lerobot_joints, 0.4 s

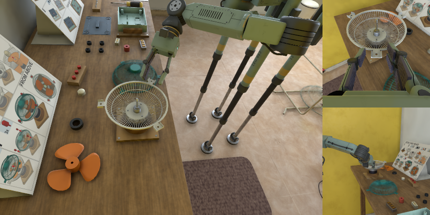R joints -85 109 82 142 -55 -97 73, 647 211 129, 54 63 -56, 76 -65 0, 50. Torso joints 579. Base. Camera 823 679 575, -28 -57 -77, -94 32 10
{"j1.pos": -85.1, "j2.pos": 109.3, "j3.pos": 82.3, "j4.pos": 141.8, "j5.pos": -54.5, "j6.pos": -96.9, "j7.pos": 72.6, "grip.pos": 42, "t1.pos": 579.0, "forward.pos": 0.0, "left.pos": 0.0, "turn_left.pos": 0.0}

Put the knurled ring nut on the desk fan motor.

{"j1.pos": -78.3, "j2.pos": 111.8, "j3.pos": 74.6, "j4.pos": 132.9, "j5.pos": -69.1, "j6.pos": -103.0, "j7.pos": 73.0, "grip.pos": 48, "t1.pos": 579.0, "forward.pos": -0.2, "left.pos": 0.0, "turn_left.pos": 0.0}
